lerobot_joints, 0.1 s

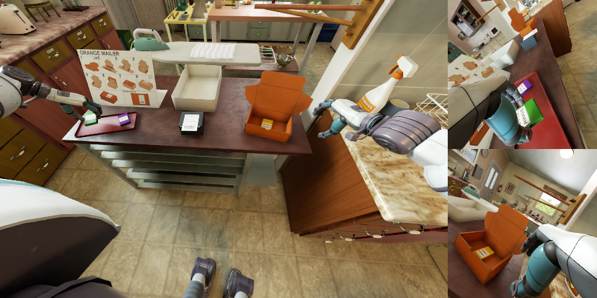R joints 78 68 -68 121 36 -39 52, 709 -213 192, 33 21 -92, 87 31 38, 74, tips 22 10 153, 29 106 155, 6 105 155. L joints 55 81 -46 47 131 -73 -100, 523 884 74, 6 7 -100, -65 76 2, 51, tips 22 -22 153, 30 -93 155, 6 -93 155. Torso joints 490. Base. Head 18 55. Camera 178 23 625, 55 18 -82, 31 -95 0
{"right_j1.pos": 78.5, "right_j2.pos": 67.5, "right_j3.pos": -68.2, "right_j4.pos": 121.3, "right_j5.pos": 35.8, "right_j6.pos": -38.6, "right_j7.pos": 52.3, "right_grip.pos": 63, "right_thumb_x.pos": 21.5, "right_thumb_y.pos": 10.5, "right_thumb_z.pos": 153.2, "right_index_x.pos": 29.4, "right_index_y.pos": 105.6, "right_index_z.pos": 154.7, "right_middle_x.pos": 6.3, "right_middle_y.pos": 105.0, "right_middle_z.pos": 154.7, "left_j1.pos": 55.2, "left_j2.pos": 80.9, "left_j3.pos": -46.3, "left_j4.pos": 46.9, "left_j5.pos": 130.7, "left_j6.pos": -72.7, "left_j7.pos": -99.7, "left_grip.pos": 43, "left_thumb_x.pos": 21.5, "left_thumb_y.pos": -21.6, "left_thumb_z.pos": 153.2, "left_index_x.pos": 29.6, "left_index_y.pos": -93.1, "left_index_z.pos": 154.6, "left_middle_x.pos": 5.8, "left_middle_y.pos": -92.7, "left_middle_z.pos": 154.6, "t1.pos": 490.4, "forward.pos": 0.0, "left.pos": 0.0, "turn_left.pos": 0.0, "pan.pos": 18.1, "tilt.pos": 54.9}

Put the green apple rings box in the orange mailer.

{"right_j1.pos": 78.5, "right_j2.pos": 67.5, "right_j3.pos": -68.2, "right_j4.pos": 121.2, "right_j5.pos": 35.8, "right_j6.pos": -38.6, "right_j7.pos": 52.3, "right_grip.pos": 63, "right_thumb_x.pos": 21.5, "right_thumb_y.pos": 9.9, "right_thumb_z.pos": 153.2, "right_index_x.pos": 29.3, "right_index_y.pos": 105.8, "right_index_z.pos": 154.7, "right_middle_x.pos": 6.3, "right_middle_y.pos": 104.7, "right_middle_z.pos": 154.7, "left_j1.pos": 51.5, "left_j2.pos": 86.0, "left_j3.pos": -45.7, "left_j4.pos": 59.1, "left_j5.pos": 133.7, "left_j6.pos": -66.9, "left_j7.pos": -93.8, "left_grip.pos": 30, "left_thumb_x.pos": 21.5, "left_thumb_y.pos": -32.7, "left_thumb_z.pos": 151.6, "left_index_x.pos": 29.4, "left_index_y.pos": -85.7, "left_index_z.pos": 153.6, "left_middle_x.pos": 5.4, "left_middle_y.pos": -88.4, "left_middle_z.pos": 153.8, "t1.pos": 490.1, "forward.pos": -0.1, "left.pos": -0.1, "turn_left.pos": 0.0, "pan.pos": 18.1, "tilt.pos": 54.9}
